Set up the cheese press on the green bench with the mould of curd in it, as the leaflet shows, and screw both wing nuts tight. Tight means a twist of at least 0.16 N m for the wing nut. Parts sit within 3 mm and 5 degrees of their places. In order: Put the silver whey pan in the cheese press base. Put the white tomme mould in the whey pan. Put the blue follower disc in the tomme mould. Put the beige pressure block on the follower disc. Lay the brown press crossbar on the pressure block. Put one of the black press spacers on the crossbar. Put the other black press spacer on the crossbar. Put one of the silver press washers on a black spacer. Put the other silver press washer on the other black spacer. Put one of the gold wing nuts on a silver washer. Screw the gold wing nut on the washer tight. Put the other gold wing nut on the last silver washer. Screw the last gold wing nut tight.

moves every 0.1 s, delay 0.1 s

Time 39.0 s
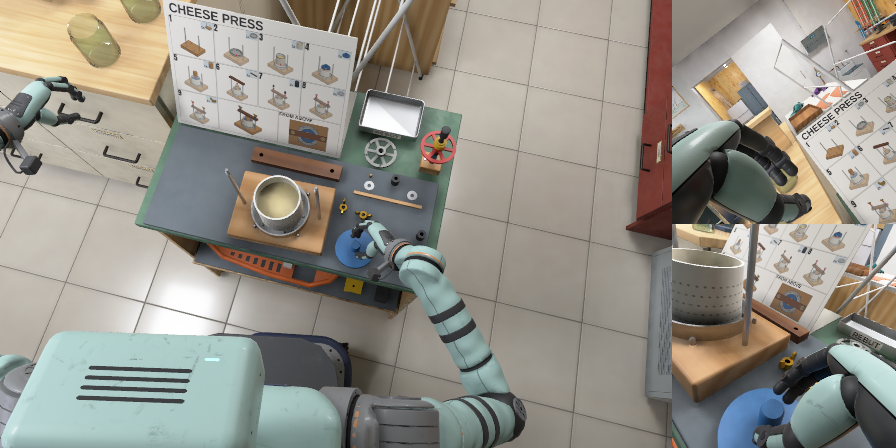C573 R511757317447585494489500599027t513519604i518559605m504559605e571727231 L386684361530589535478542412019t513477605i518445606m503445605e331677265

R499502499t500504500i500495500m500495500
Rt500504500i500495500m500495500
Rt500504500i500495500m500495500
Rt500504500i500494500m500495500
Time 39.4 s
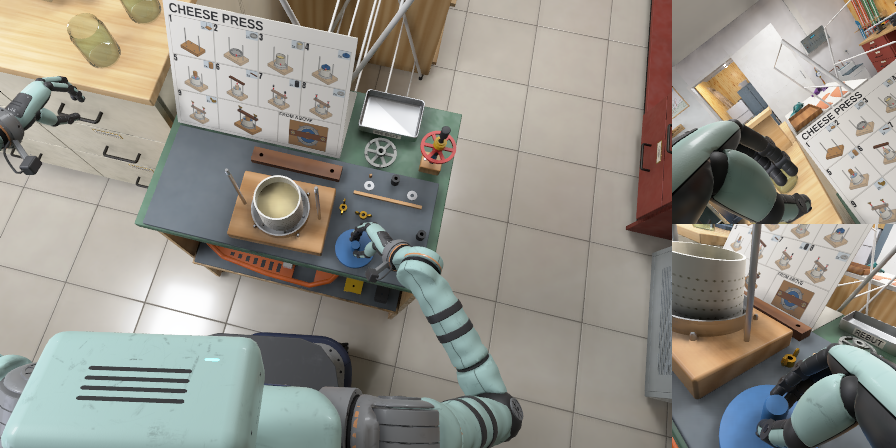C573 R511758317447585494489500599019t513523605i518554606m504554605e571728231 L386684361530589535478542412019t513477605i518445606m503445605e331677265

Rt500502499i500498499m500499499
Rt500507498i500496498m500499499
Rt501512496i500494497m500498498
Rt501512497i499493498m500497499
Rt501510498
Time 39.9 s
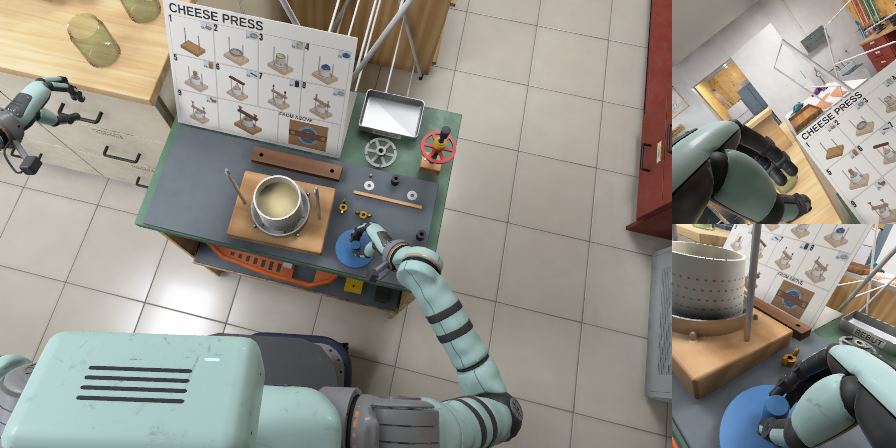C573 R511758317447585494489500599016t513524604i518553605m503553605e571728231 L386684361530589535478542412019t513477605i518445606m503445605e331677265

Rt501507498i499495498
Ri500494498
hold
R501494499t501508498i500495499e499501501
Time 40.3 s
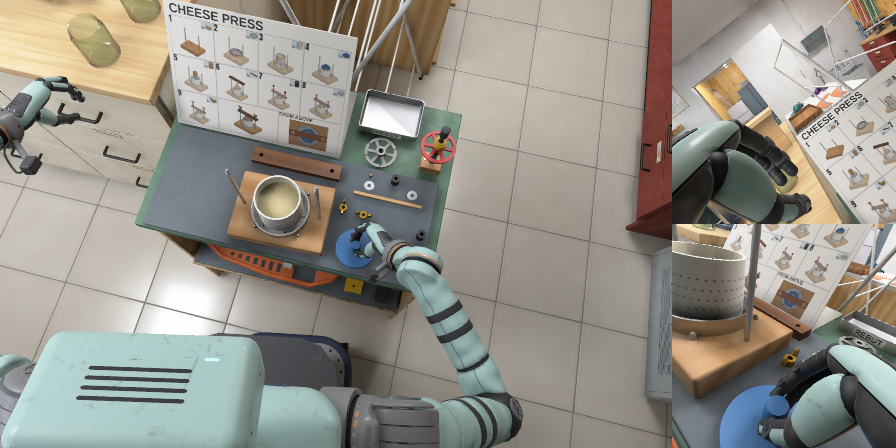C573 R511758317447585494489500599017t513524604i518552605m503553605e571728231 L386684361530589535478542412019t513477605i518445606m503445605e331677265

R500485499
R497474499500502500500
R493463498501504500500
R484458496501506499500t501509498i500494498
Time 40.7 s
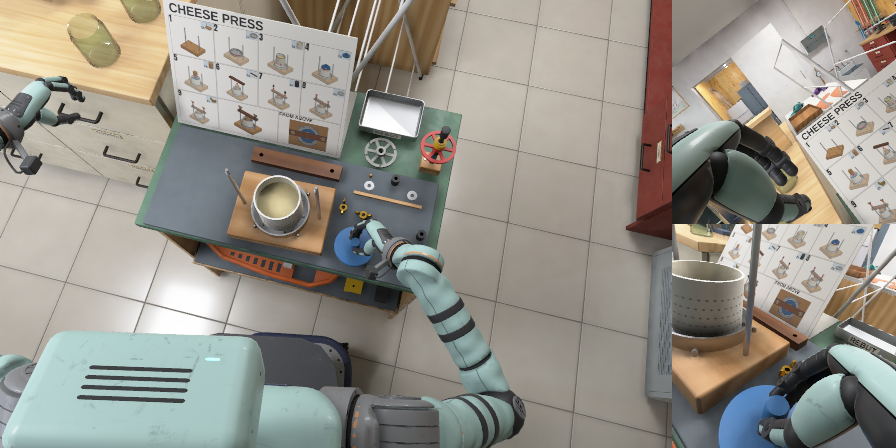C573 R510747317447585496492500600017t513524604i518553605m503553605e572726233 L386684361530589535478542412019t513477605i518445606m503445605e331677265

R473458494500507499500t501511498i500493498e492504524
R465460495500507500500t501512497m500496499e484508533
R461462497501507500500i499493498e478507543
R457465501501507499500t501511497e470506552
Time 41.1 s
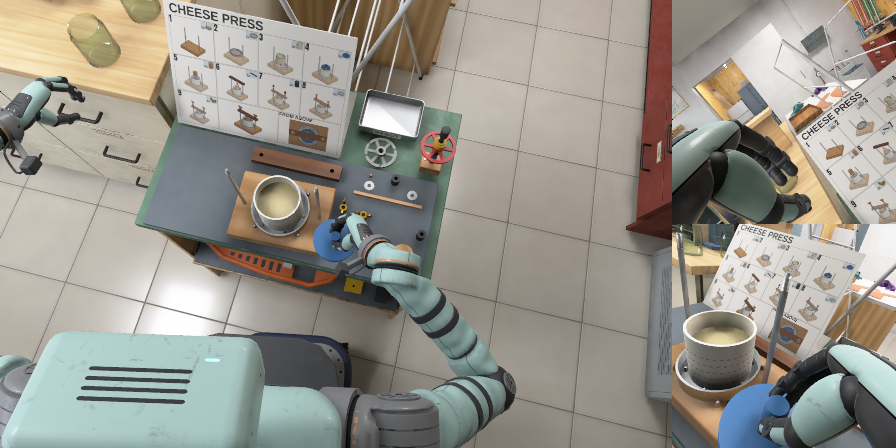C573 R495730316448585503503499600016t513525604i518552605m503553605e566729247 L386684361530589535478542412019t513477605i518445606m503445605e331677265

R455469506500508499500e460503556
R457474511500507500500e456500553
R460480517500506500500e456497544
R468489523500506500500e463496534
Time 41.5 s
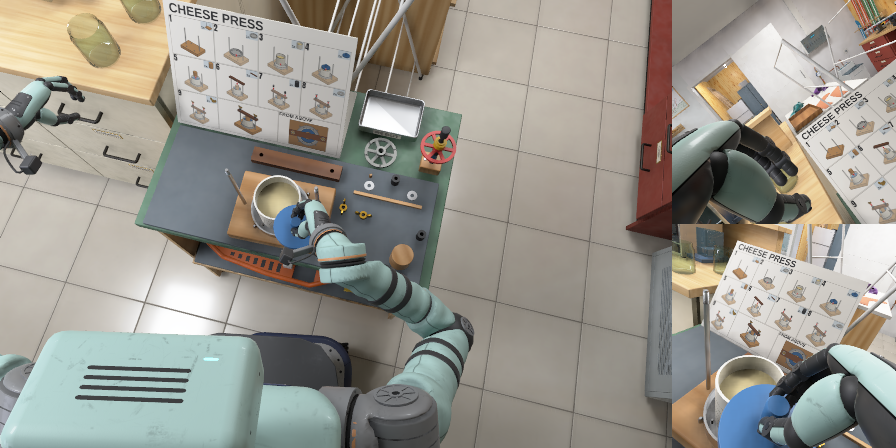C573 R474719323450586509515499599016t513525604i518553605m503553605e548729270 L386684361530589535479542412019t513477605i518445606m503445605e331677265

R478497529501506500500e474494523
R487505530501505499500e484495515
R494508527501505500500e492495509
R499509519e498498503
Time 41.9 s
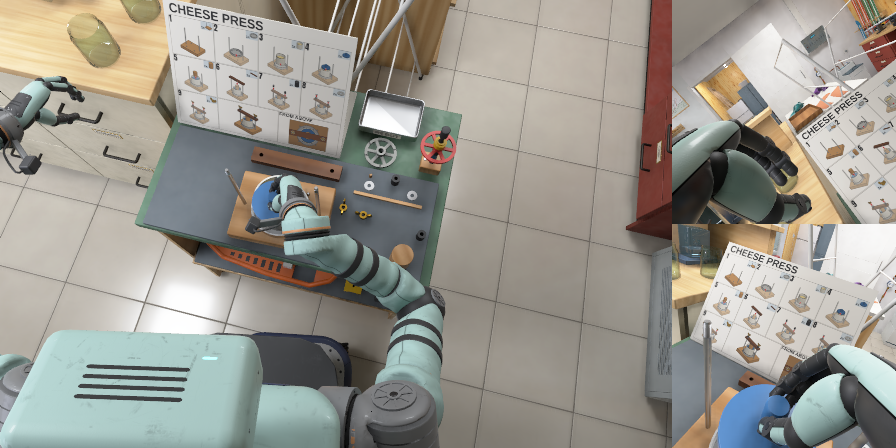C573 R468721335451586513522498597016t513525604i518553605m503553605e539727278 L386684361530589535479542412019t513477605i518445606m503445605e331677265

R502509509501502500500e501501499
R502506502
R502502500
hold
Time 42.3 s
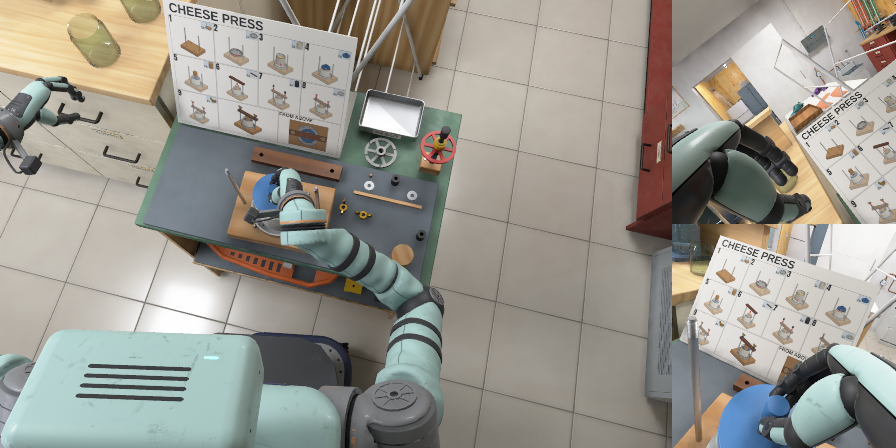C573 R469724337452586514524497597016t513525604i518553605m503553605e540727278 L386684361530589535478542412019t513477605i518445606m503445605e331677265

hold
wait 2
R502500499499500499500
R503502499499500498500
R502506499
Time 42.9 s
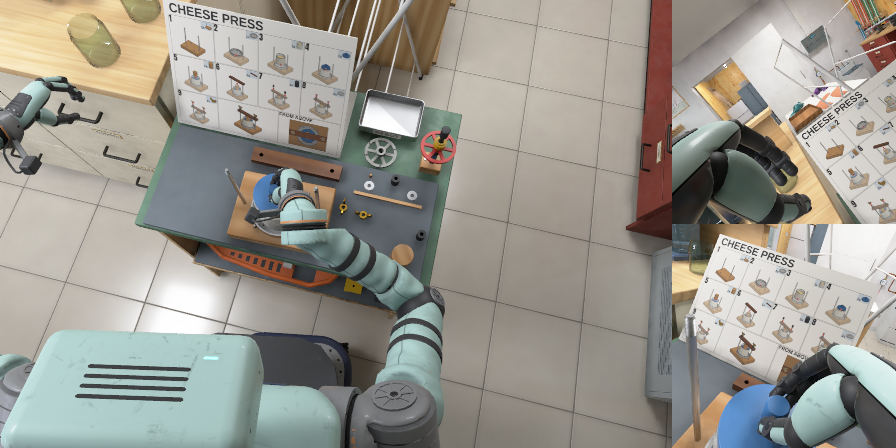C573 R469725337453587514524498597016t513525604i518553605m503553605e540727278 L386684361530589535478542412019t513477605i518445606m503445605e331677265

R501510499
R501513498
R501514498
R501512499
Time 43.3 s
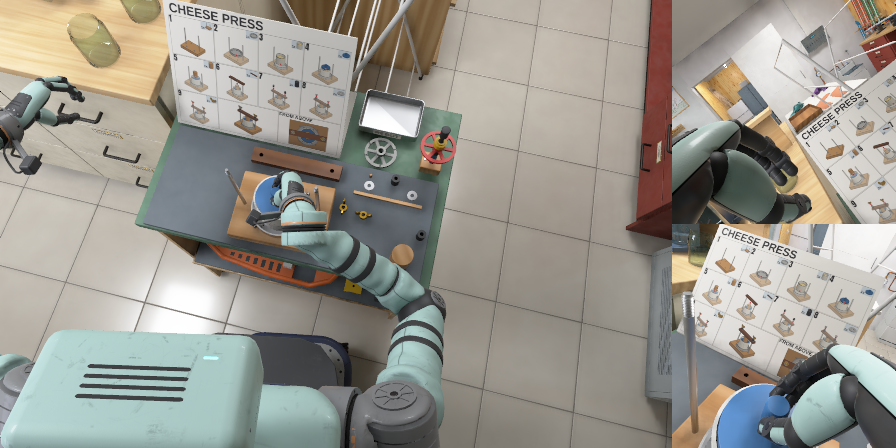C573 R469730337453587514524498597016t513525604i518553605m503553605e541729275 L386684361530589535478542412019t513477605i518445606m503445605e331677265

R501509499
R501504499
R501500499
hold
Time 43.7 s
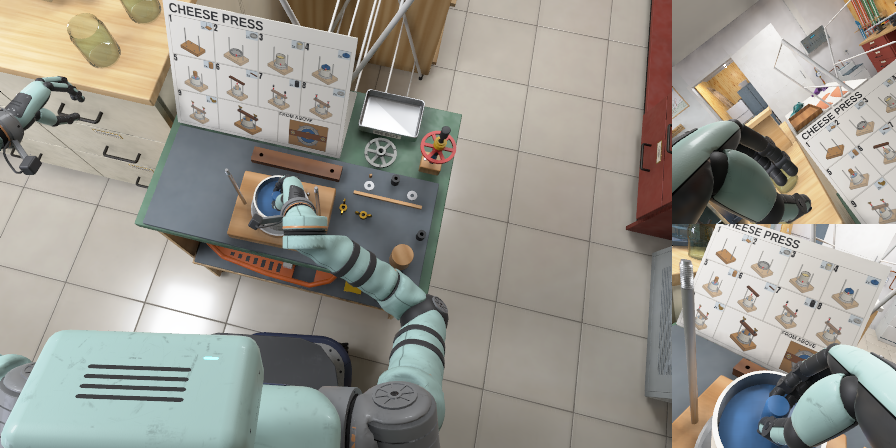C573 R469734337453587513524498597016t513525604i518553605m503553605e542729273 L386684361530589535478542412019t513477605i518445606m503445605e331677265

hold
R501499499t500505499i500496499m500498499
Rt499500500i500499500m500499500
Rt500499500i500501500m500501500
Rt500499500i500502500m500502500
Rt500498500i500502500m500503500
R501497499t500497500i500503500m500503500
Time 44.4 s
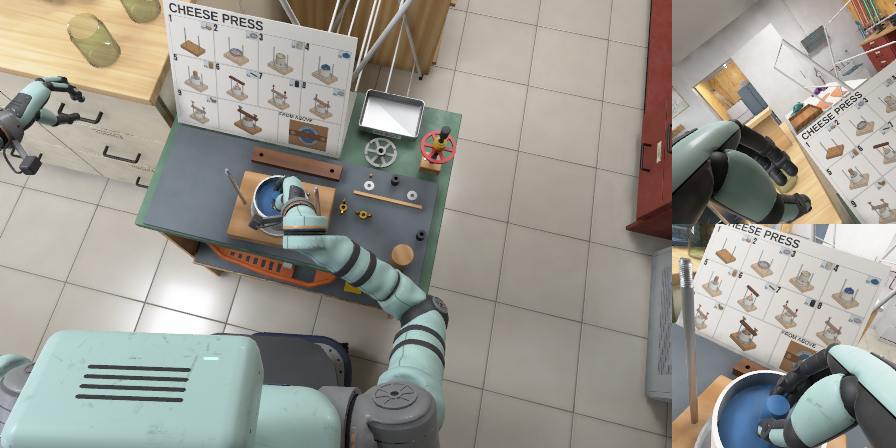C573 R469734337453587513524498597020t513522605i518555606m503555606e542729273 L386684361530589535478542412019t513477605i518445606m503445605e331677265

R504490498t500495500i500506500m500506500
R507483497t500497500
R507481497t500498500
R506480498500499500500t500499500e502493508
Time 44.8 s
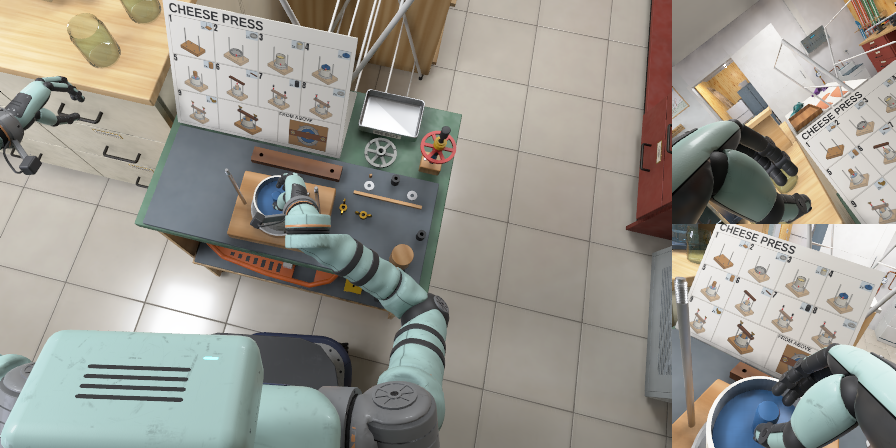C573 R471729337453587514524498597030t513519605i518560606m503561606e542729275 L386684361530589535478542412019t513477605i518445606m503445605e331677265

R508471498500498500500t500493500i500506500m500506500e503489512
R512462497500497500500t500488500i500511500m501511500e504486515
R518460496500496500500t500485500i500515500m501514500e509484514
R524462494499496501500
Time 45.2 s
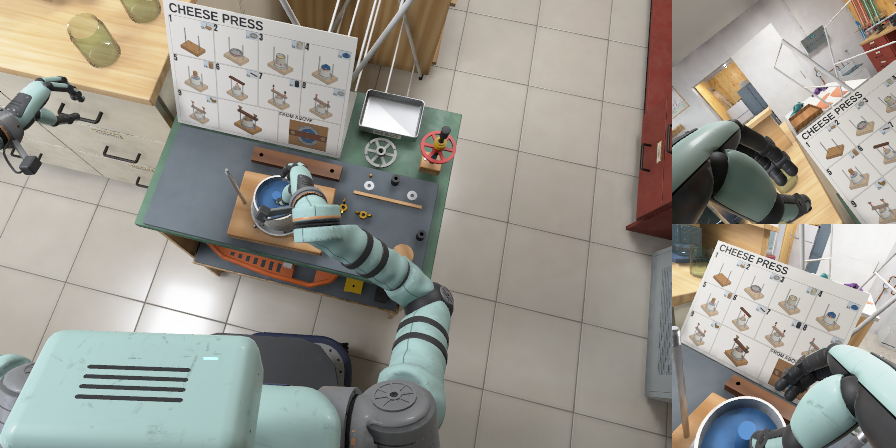C573 R476714336453587512520498598051t513508605i518571606m504571606e545723280 L386684361530589535479542412019t513477605i518445606m503445605e331677265

R531471493499497501500
R537482493500497500500
R544493491500496500500
R549501489499496501500e532505468
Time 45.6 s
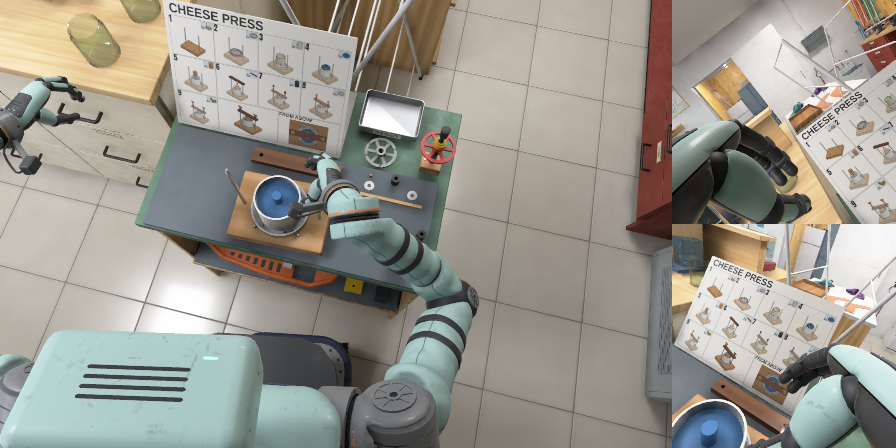C573 R492706332451587509514498599062t513502605i518577606m504576606e557719276 L386684361530589535478542412019t513477605i518445606m503445605e331677265

R550508488499496501500e527511460
R548514486500496500500e523513456
R544520483500496500500e517515452
R540524480499496501500e510516449
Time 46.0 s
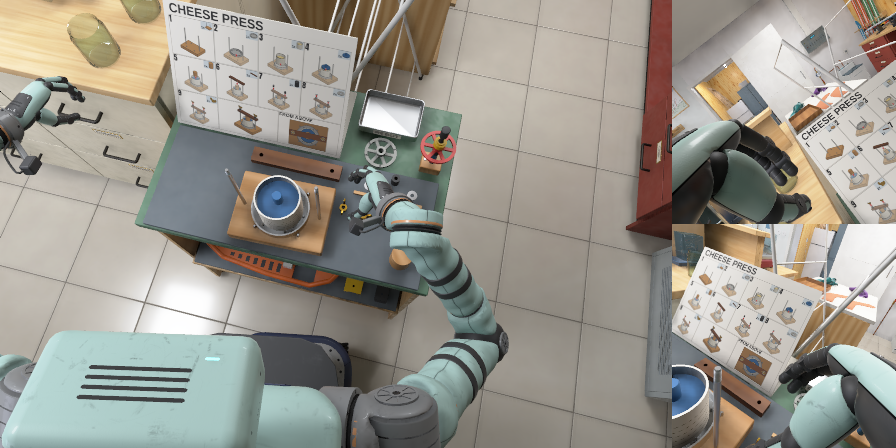C573 R512712326450586505508499600062t513502605i518577606m504576606e567724257 L386684361530589535478542412019t513477605i518445606m503445605e331677265

R536528478499496500500e502517448
R532533477499496500500e495517449
R531535479499496500500e492516452
R531536482500496500500e490512459
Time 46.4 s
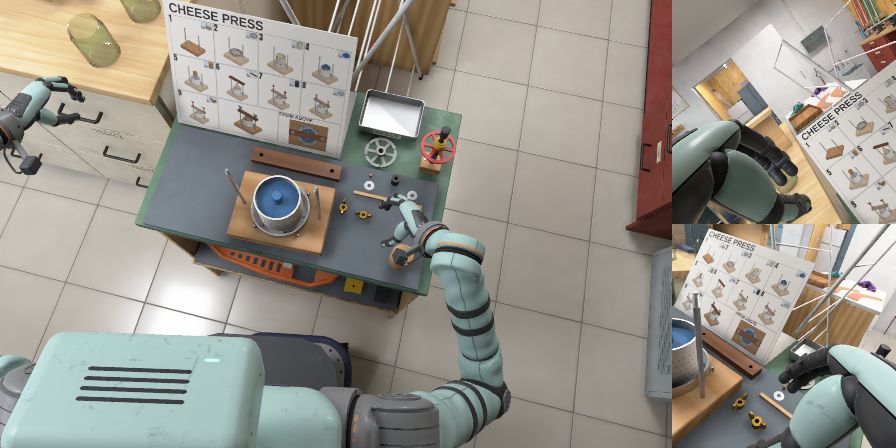C573 R527726316448586501502500600062t513502605i518577606m504576606e566731234 L386684360530589535478542412019t513477605i518445606m503445605e331677265

R531535485500497500500e489509466
R529532487499497500500e490506474
R523525490499497500500
R516518493500498500500
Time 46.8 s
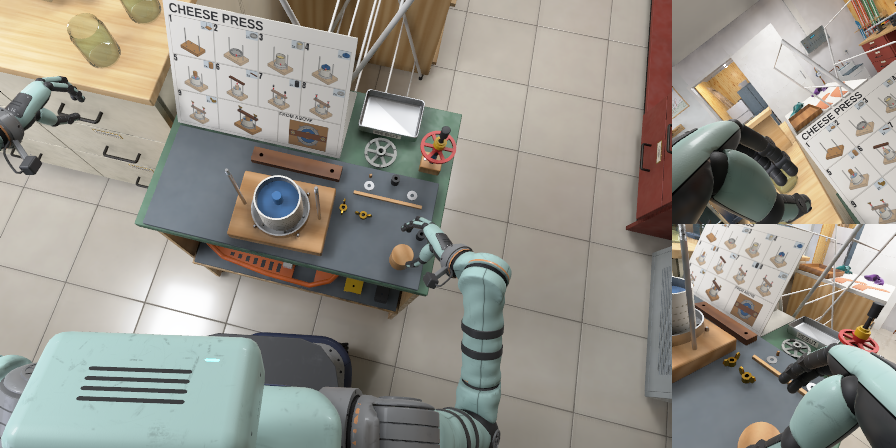C573 R539740310448585498497500600062t513502605i518577606m504576606e561734222 L386684361530589535478542412019t513477605i518445606m503445605e331677265

R507512497500499500500
R500509499
R499504499
hold
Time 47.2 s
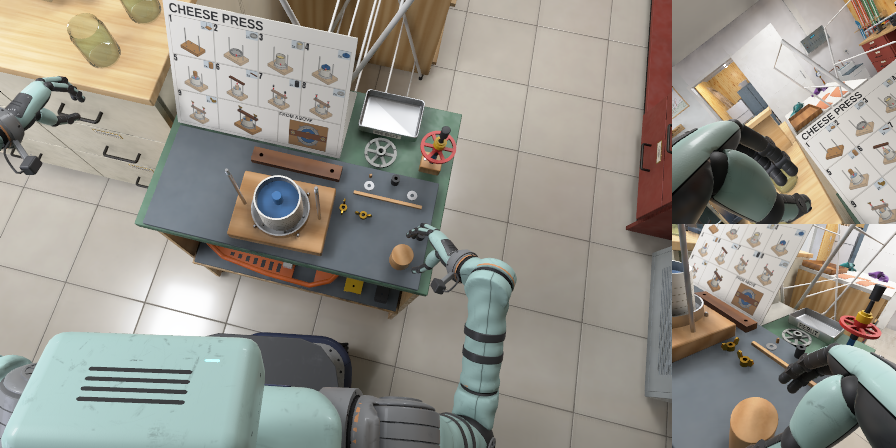C573 R541745310447585498496500600062t513502605i518577606m504576606e559735220 L386684361530589535478542412019t513477605i518445606m503445605e331677265

hold
R497505500
R494512500
R493515500e484509500
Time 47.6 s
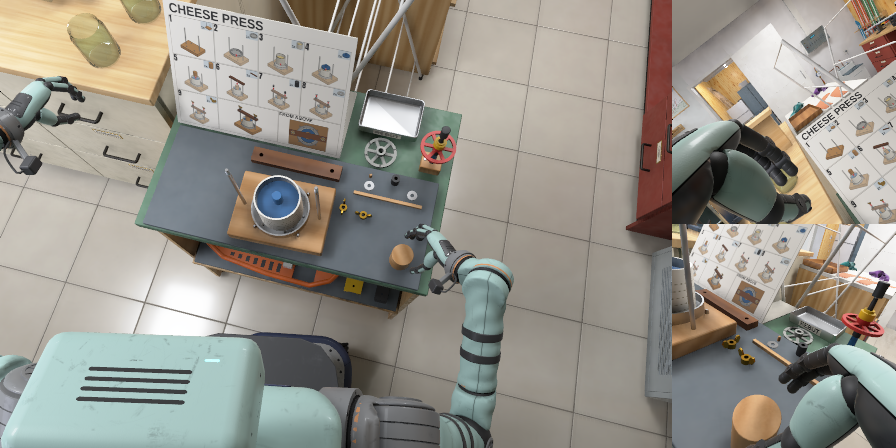C573 R540748310448585498496500600062t513502605i518577606m504576606e557736220 L386684361530589535478542412019t513477605i518445606m503445605e331677265

R492516501t500503500i500499500m500497500
R493514501t500505500i500497500m500495500
R495510499t500505500
R498505499t500505500i500496500m500495500
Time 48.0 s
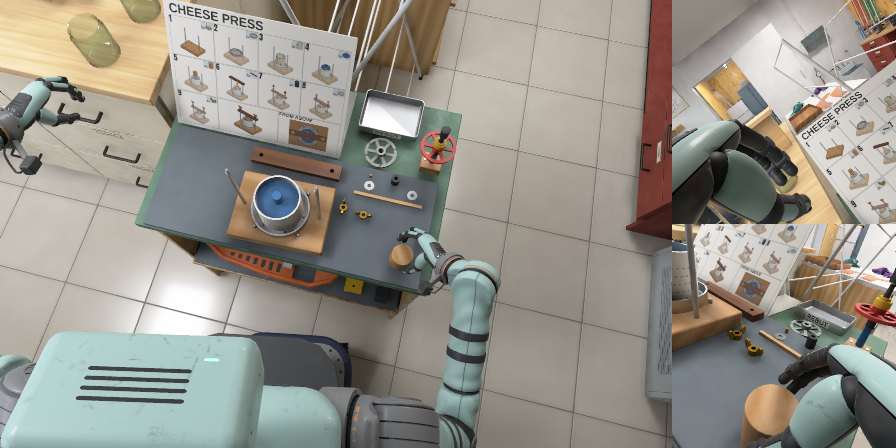C573 R537755310448585497496500600054t513506605i518574606m504572606e552739219 L386684361530589535478542412019t513477605i518445606m503445605e331677265

Rt500504500i500497500m500495500
Rt500504500i500496500m500495500
Rt500504500i500496500m500495500
Rt500504500i500496500m500494500
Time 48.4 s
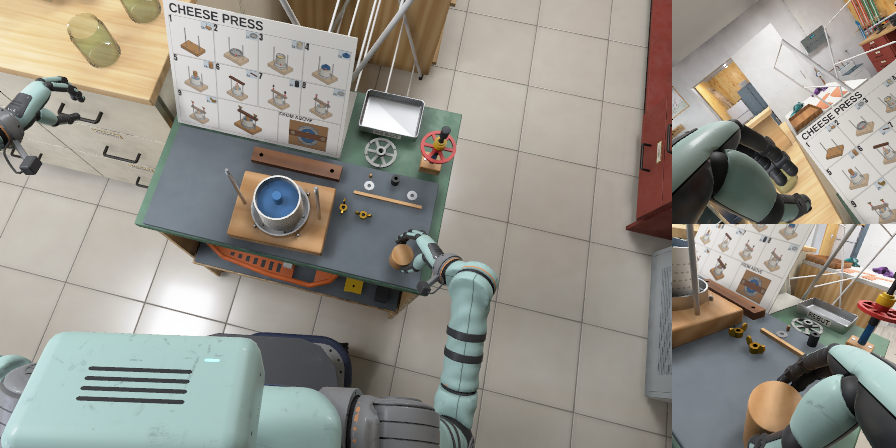C573 R537755310448585498496500600046t513510605i518570606m504567606e551740219 L386684361530589535478542412019t513477605i518445606m503445605e331677265

Rt500499500i500496500m499500500
Ri500495500
Ri500495500
Ri500498500
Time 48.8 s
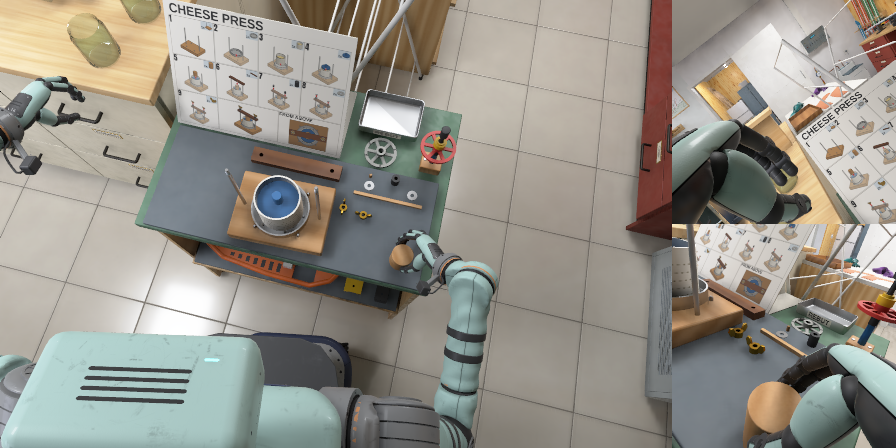C573 R537755310448585498496500600046t513508605i518565606m503567606e551740219 L386684361530589535478542412019t513477605i518445606m503445605e331677265

Rt500507499i500497499m500497499
R500497499t501514499i500494499m501495499
R500490499t501518497i500490498m501494498
R499480500t501517498
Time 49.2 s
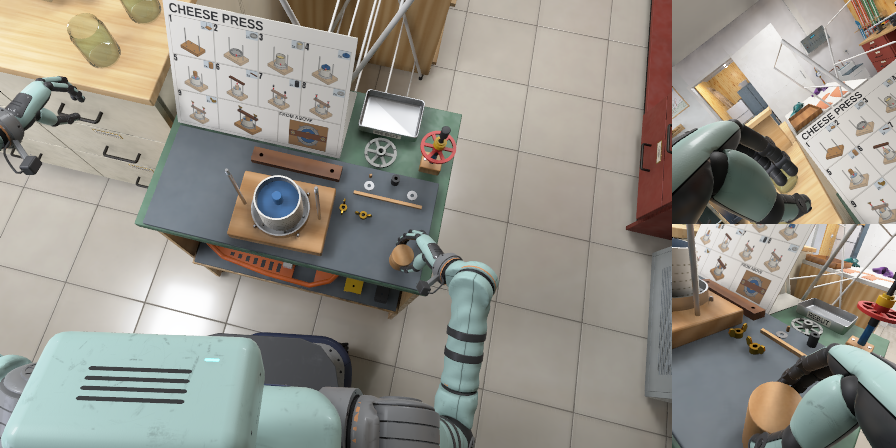C573 R536752310448585498496500600042t513511604i518565605m504566605e552739220 L386684361530589535478542412019t513477605i518445606m503445605e331677265

R495467502500502500500t501517498i499488498m500492499e514494509
R491456505500503500500e517492516
R486451508500503500500e522489524
R483449510500504500500e525485531
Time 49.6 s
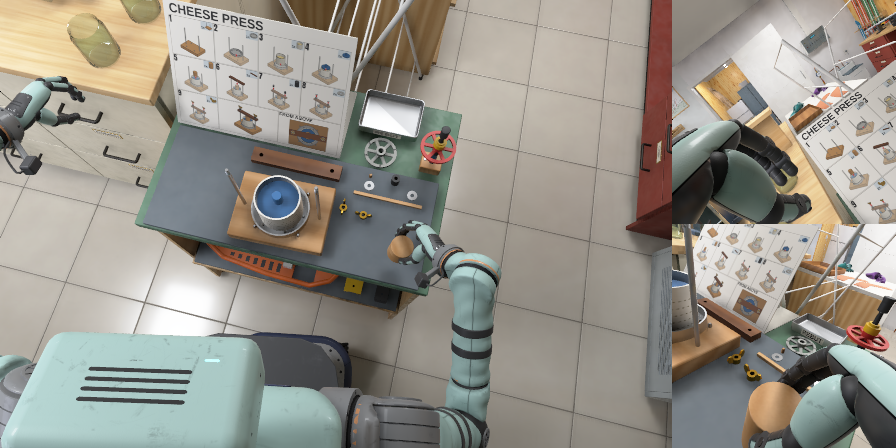C573 R532736313448585499499500600042t513511605i518564605m503565606e560735226 L386684361530589535478542412019t513477605i518445606m503445605e331677265

R480449511500504500500e525482537
R478450512500504501500e523478542
R476452514501504501500e519474547
R473455516501504501500e515470551
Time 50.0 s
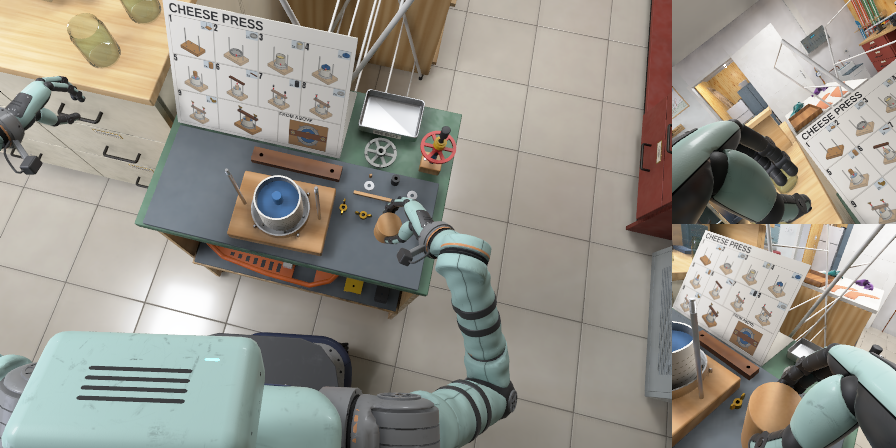C573 R523714319448586503506500600042t513510605i518564605m503565606e571725245 L386684361530589535478542412019t513477605i518445606m503445605e331677265

R469458517500504501500e508469554
R464462518500503501500e499469556
R459468516500503501500e490471554
R454473514501504501500e482473551
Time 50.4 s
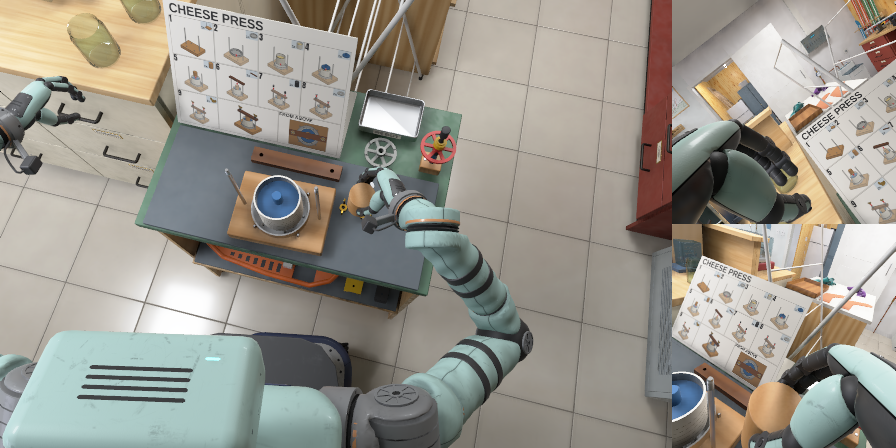C573 R507699328449586505511501599042t513510605i518564605m503565606e572711269 L386684361530589535478542412019t513477605i518445606m503445605e331677265

R451480510501504501500e474478547
R450488507500504500500e468483542
R453499505500503500500
R458510505501503501500
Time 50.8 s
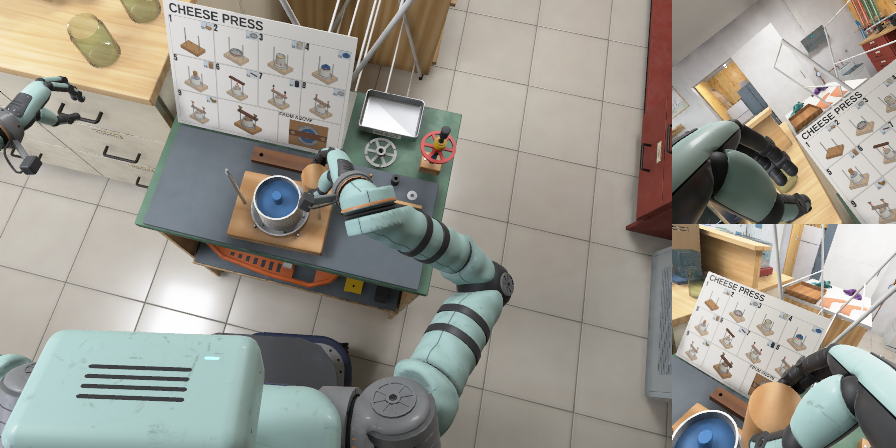C573 R486694332450586509518500598042t513510605i518564605m503565606e560702287 L386684361530589535479542412019t513477605i518445606m503445605e331677265

R464525506501503501500
R469536506500503501500
R475540506500503501500
R482539505500503501500t502518497i500490498m500494498
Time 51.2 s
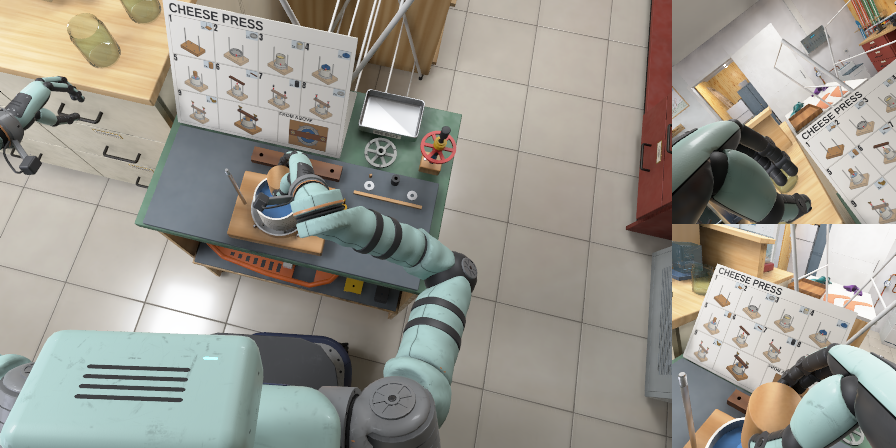C573 R472708336450586512523500597042t513510605i518564605m503565606e548711288 L386684361530589535479542412019t513477605i518445606m503445605e331677265

R490531502
R496521500
R499510499
R501503499
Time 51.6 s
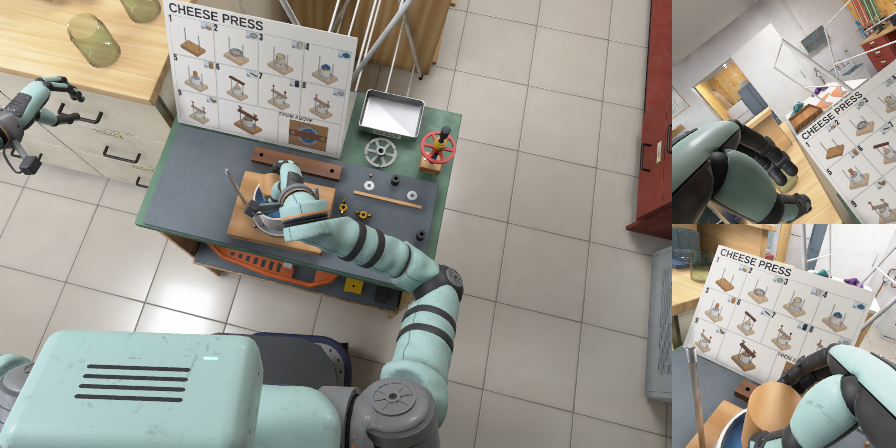C573 R469718337450585512524500597041t513511605i518564605m503565605e546717285 L386684361530589535478542412019t513477605i518445606m503445605e331677265

hold
R501499499500501500500
hold
hold
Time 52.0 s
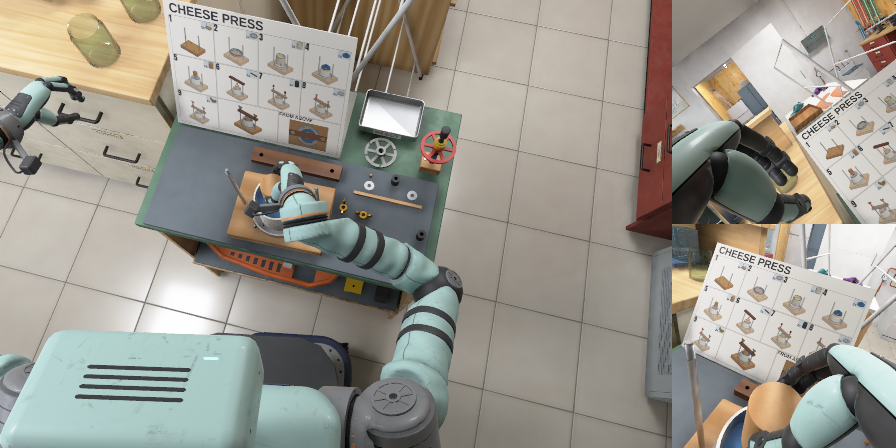C573 R469719337450585513525500597041t513511605i518564605m503565605e546717285 L386684361530589535479542412019t513477605i518445606m503445605e331677265

R502498499500500499500
R502500500500500498500
R502505500
R501509499
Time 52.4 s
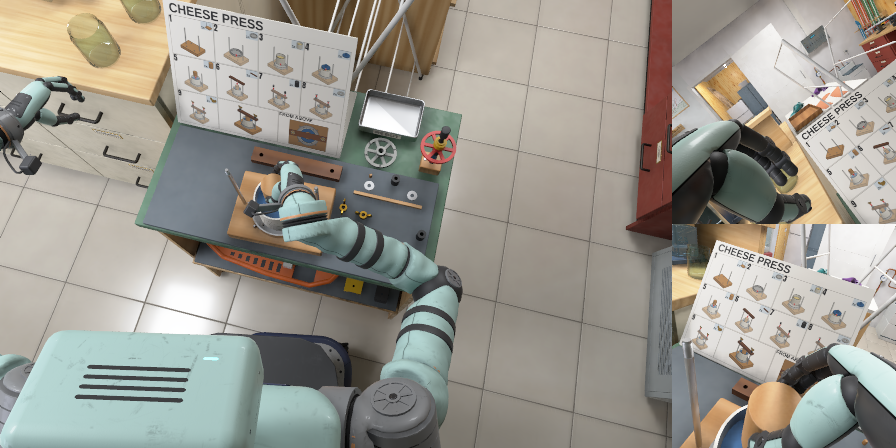C573 R469720338451586513525500597041t513511605i518564605m503565605e546718284 L386684361530589535478542412019t513477605i518445606m503445605e331677265

R501513499
R501515499
R501513499
R501510498
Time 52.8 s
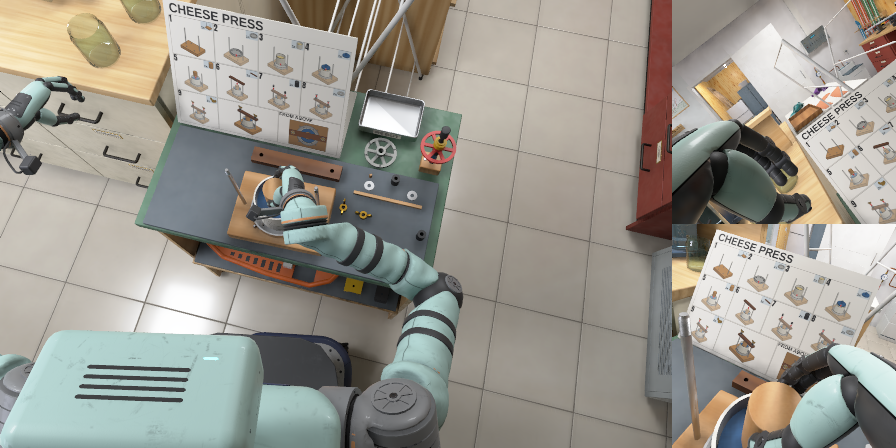C573 R469726338451586513525500597041t513511605i518564605m503565605e547720281 L386684361530589535478542412019t513477605i518445606m503445605e331677265

R501505498
R501500499
hold
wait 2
R501499499t500513498i500492499m500495499 L509504501499501499500
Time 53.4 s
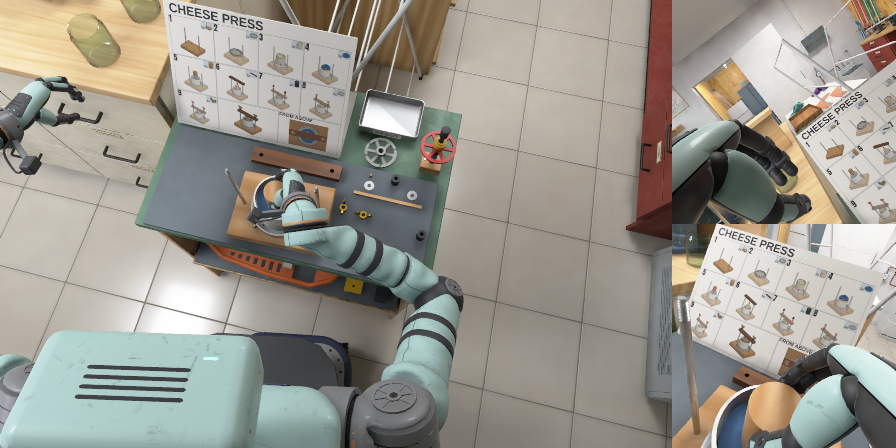C573 R469728338451586513525500597041t513511605i518564605m503565605e547721281 L386684361530589535478542412019t513477605i518445606m503445605e331677265

Rt500505500i500497500m500498500 L517512505497501499500
Rt500499500i500501500m500501500 L525521508495501498500
R501498499t500499500i500501500m500501500 L532528510494501497500t500502500i500497500m500498500e516525525
Rt500499500i500502500m500502500 L536531510494501497500t500508500i500492500m500492500e519528526
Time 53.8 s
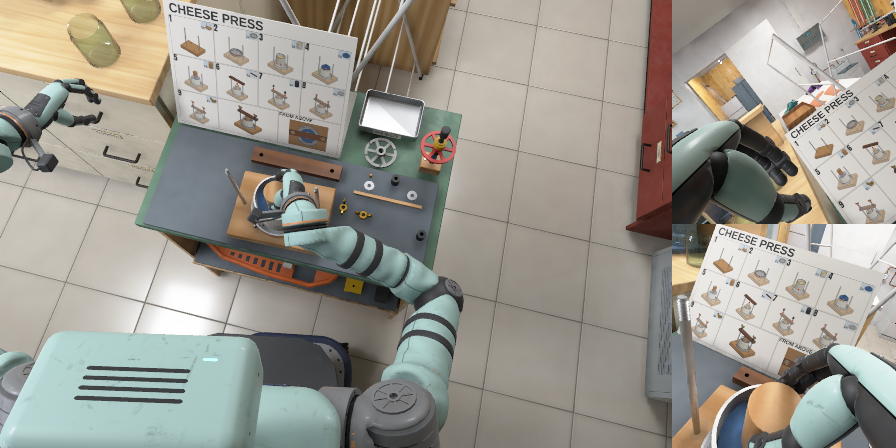C573 R469728338451586513525500597045t513509605i518566605m503566606e547721281 L396693364533590528478536409020t513477605i518445606m503444605e335684273

R501497499t500498500i500502500m500503500 L537532508494501497500t500513500i500487500m500487500e520526524
R504490498t500495500i500506500m500506500 L537532507494501497500t500512500i500488500m500488500
R507484497t500494500i500508500m500507500 L536532508494501497500
R507485498t500497500 L536533509494501496500
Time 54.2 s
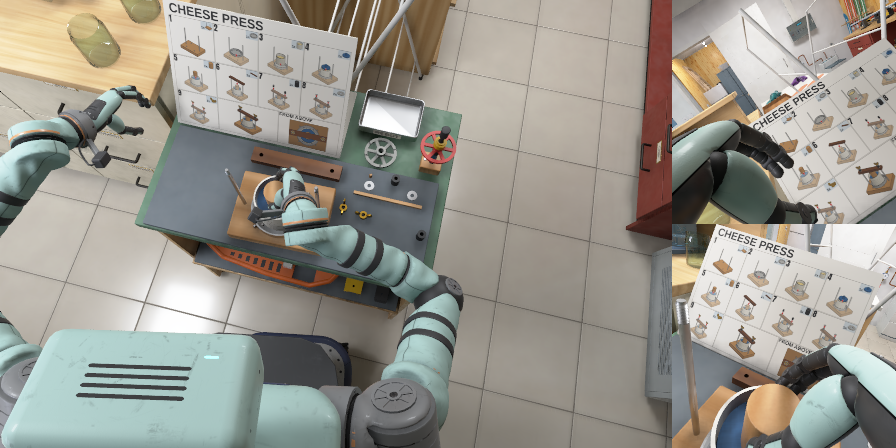C573 R470726337451586513525500597052t513506605i518570605m503571606e548720281 L410707367537591520478529407044t513489605i518432606m503432605e345695283

R508488502t500504500i499498500m501498500 L536533509493501496500
R514490511501500500500t500504500i499497500m501498500 L536533510493501497500
R522492520t500509500i500494500m500496499 L535534511494501497500
R530497527501500500500t500503500i500499500m500498500 L534534510494501497500
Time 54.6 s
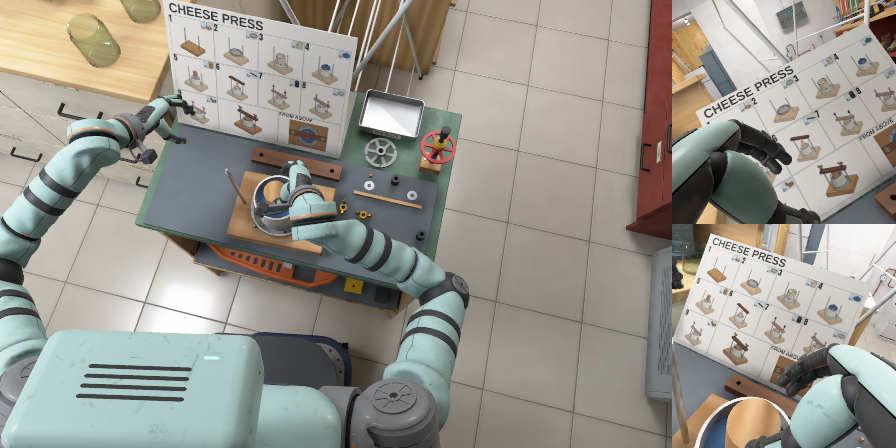C573 R475721341451586513525499597052t513507605i517571605m504571606e552717282 L426722372542590509478520405048t513491605i518430606m503430605e357704291

R535502530t500505500i500497500m500497500 L534534509494501497500
R537508531502500500500t500499500i500501500m500499500 L534535507494501497500
R536514530 L533535504494501497500
R532520525502500499500m500501500 L527534502495500497500
